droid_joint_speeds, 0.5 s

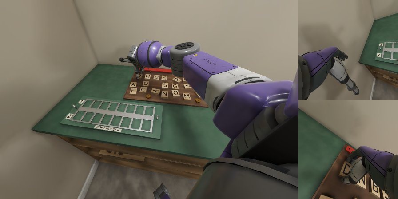R joints 109 38 -99 48 58 -60 73, 692 -405 27, 1 1 -100, 66 -75 0, 50, tips 15 14 124, 23 79 125, 6 79 125, -10 40 65. L joints 83 39 -16 114 47 -115 30, 525 251 247, 0 0 -100, -100 0 0, 96, tips 15 12 123, 21 -106 124, 4 -106 125, -13 -107 122. Torso joints 417. Base. Head -40 47. Camera 152 -51 448, 52 -44 -73, -64 -76 0

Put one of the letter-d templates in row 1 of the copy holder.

[0.14, 0.20, 0.01, 0.48, -0.08, -0.26, 0.17, 0.64, 0.000, 0.011, -0.002, -0.001, -0.011, -0.001, 0.000, -0.010, -0.001, 0.000, 0.000, -0.009, 0.00, 0.00, 0.00, 0.00, 0.00, 0.00, 0.00, 0.00, 0.000, 0.000, 0.000, 0.000, 0.000, 0.000, 0.000, 0.000, 0.000, 0.000, 0.000, 0.000, 0.000, 0.000, 0.000, 0.000, 0.00, 0.00]
